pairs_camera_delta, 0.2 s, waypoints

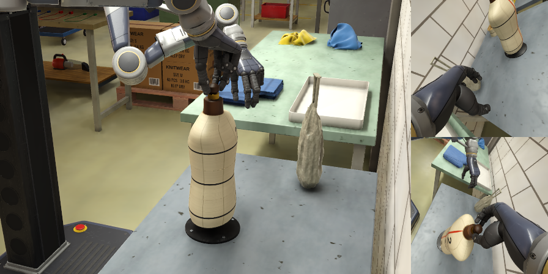R 15 -107 1055, 0 92 40, 61 -31 73, 25, tips 14 26 124, 24 66 125, 6 65 125, -10 41 56, -22 42 50. L 103 -102 1392, 4 95 32, -42 -27 86, 66, tips 15 -6 124, 24 -87 126, 6 -87 125, -10 -40 66, -21 -39 60. Base. Camera 659, 0 -92 -39

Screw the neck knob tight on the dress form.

R: position x=+1 y=+1 z=+0 rotation rx=+0.1 ry=-18.9 rz=-8.0 grip=+2 thumb thumb_x=+0 thumb_y=-1 thumb_z=+0 index index_x=+0 index_y=+1 index_z=+0 middle middle_x=+0 middle_y=+1 middle_z=-1 ring ring_x=+0 ring_y=+1 ring_z=+0 little little_x=+0 little_y=+0 little_z=+0 | L: position x=+0 y=+0 z=+0 rotation rx=-0.1 ry=+0.0 rz=+0.0 grip=+1 thumb thumb_x=+0 thumb_y=+0 thumb_z=+0 index index_x=+0 index_y=+0 index_z=+0 middle middle_x=+0 middle_y=-1 middle_z=+0 ring ring_x=+0 ring_y=+0 ring_z=+0 little little_x=+0 little_y=+0 little_z=+0 | base forward=+0 left=+0 turn_left=+0.0
